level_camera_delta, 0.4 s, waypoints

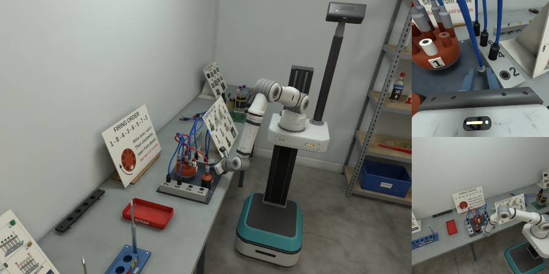R 72 866 1346, -64 51 58, 61 -13 78, 26. Base. Camera 1716, 3 45 89, 100 -6 0

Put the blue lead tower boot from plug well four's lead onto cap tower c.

R491507509 B500500500
